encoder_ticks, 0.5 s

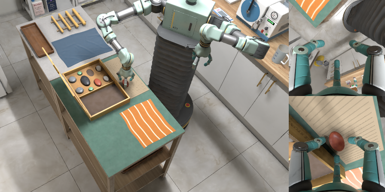R joints 73 48 -107 112 -136 81 142, 407 -241 41, 0 -1 -100, 8 100 -1, 66, tips 0 -41 146, 35 21 146, -35 21 146. L joints 118 46 -87 125 -102 120 -90, 358 193 422, 0 0 -100, -64 -77 0, 73, tips 0 45 146, 39 -22 146, -39 -22 146. Torso joints 496. Base. Camera 1543 291 1604, -56 -19 -81, -42 90 9
2877,2593,835,3323,497,2968,3663,66,0,-41,146,35,21,146,-35,21,146,3388,2573,1053,3466,884,3415,1026,73,0,45,146,39,-22,146,-39,-22,146,496,0,0,2048

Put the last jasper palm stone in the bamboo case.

2852,2587,835,3298,487,2948,3662,67,0,-42,147,36,20,147,-36,21,146,3388,2573,1053,3466,884,3415,1026,74,0,45,147,39,-22,146,-39,-22,146,496,0,0,2048
